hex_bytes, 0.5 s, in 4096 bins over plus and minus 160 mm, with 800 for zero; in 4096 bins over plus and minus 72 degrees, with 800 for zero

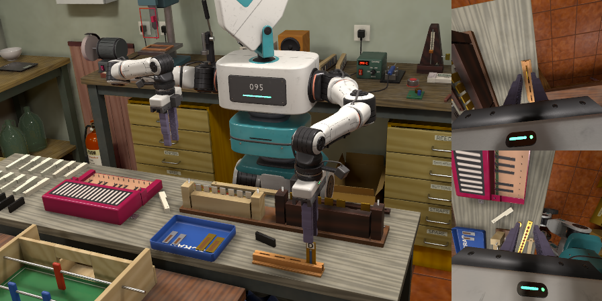R -237 723 1722, 0 100 0, 43 0 90, 37. L 154 791 1203, 0 100 0, -42 0 -91, 24. Base. Camera 906, -3 41 91, 100 8 0

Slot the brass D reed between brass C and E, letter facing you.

800800800800800800B548017FD9078008017F9FF3800800800
